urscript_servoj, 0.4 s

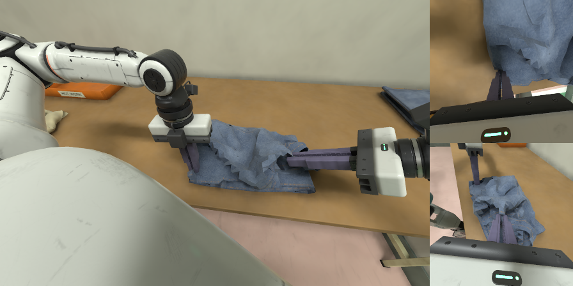R joints 82 47 -79 111 113 -53 -34, 426 2 887, 0 77 -64, 100 0 0, 7. L joints 112 72 -103 140 104 -83 96, 287 225 829, -1 -13 -99, 47 -88 11, 4. Torso joints 218. Base. Head 35 48. Camera 135 45 1186, 55 38 -74, 57 -82 0
servoj([1.4371, 0.8169, -1.3761, 1.9372, 1.9660, -0.9220, -0.5897]) # right
rq_move(240) # right
servoj([1.9510, 1.2486, -1.7913, 2.4506, 1.8138, -1.4570, 1.6687]) # left
rq_move(246) # left
set_torso([0.218])
set_base([0.000, 0.000, 0.0000])
set_head([0.6113, 0.8367])

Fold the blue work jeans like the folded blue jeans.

servoj([1.4344, 0.8263, -1.3690, 1.9314, 1.9759, -0.9320, -0.6051]) # right
rq_move(239) # right
servoj([1.9507, 1.2477, -1.7915, 2.4506, 1.8142, -1.4581, 1.6694]) # left
rq_move(255) # left
set_base([0.000, 0.000, 0.0005])
